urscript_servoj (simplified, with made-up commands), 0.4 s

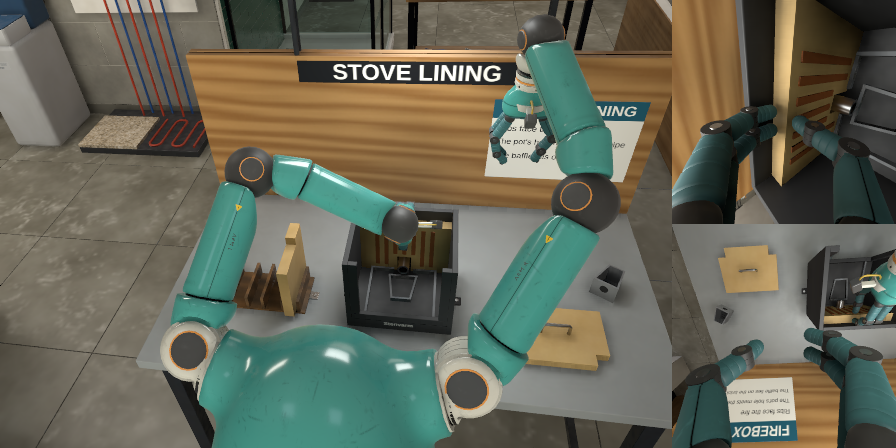R joints 167 66 -123 58 131 -115 -72, 477 -322 416, 0 0 -100, 0 100 0, 44, tips 0 -31 146, 12 30 146, -12 30 146. L joints 152 26 -104 103 -101 71 -68, 508 -101 185, 74 0 -67, -67 -1 -74, 16, tips 0 18 144, 12 -16 145, -12 -15 146. Torso joints 425. Base. Camera -442 -158 1038, 73 17 -66, 17 -98 -7
right: servoj([2.9197, 1.1554, -2.1539, 1.0099, 2.2871, -2.0153, -1.2489])
right: rq_move(167)
right: set_thumb([0.000, -0.031, 0.146])
right: set_index([0.012, 0.030, 0.146])
right: set_middle([-0.012, 0.030, 0.146])
left: servoj([2.6562, 0.4565, -1.8101, 1.7911, -1.7679, 1.2428, -1.1806])
left: rq_move(223)
left: set_thumb([0.000, 0.018, 0.144])
left: set_index([0.012, -0.016, 0.145])
left: set_middle([-0.012, -0.015, 0.146])
set_torso([0.425])
set_base([0.000, 0.000, 0.0000])

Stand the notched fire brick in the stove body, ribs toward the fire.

right: servoj([2.9188, 1.1542, -2.1538, 1.0076, 2.2870, -2.0155, -1.2502])
right: rq_move(166)
right: set_thumb([0.000, -0.031, 0.145])
left: servoj([2.6592, 0.4527, -1.8149, 1.7951, -1.7854, 1.2451, -1.1657])
left: rq_move(207)
left: set_thumb([0.000, 0.022, 0.146])
left: set_index([0.012, -0.019, 0.146])
left: set_middle([-0.012, -0.019, 0.147])
